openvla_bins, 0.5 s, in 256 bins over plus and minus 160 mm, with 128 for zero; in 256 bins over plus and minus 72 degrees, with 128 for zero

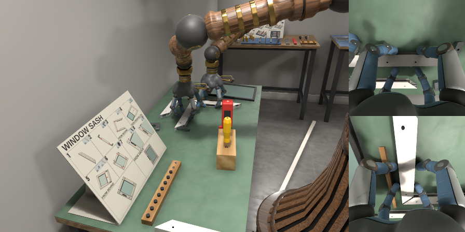R 213 -76 1499, 6 89 46, -90 24 -35, 76, tips 0 -48 178, 47 0 178, 0 47 178, -46 -1 178. L 65 -18 1385, 7 88 46, 44 39 -81, 77, tips 0 49 178, 47 1 178, 0 -47 178, -47 0 178. Base. Camera 653, -6 -89 -46

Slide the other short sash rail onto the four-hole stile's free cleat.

122 107 114 128 128 128 111 128 127 129 127 128 127 128 126 127 128 129 128 123 115 48 128 128 128 110 128 127 127 125 128 127 128 131 127 130 128 127 128 128 128
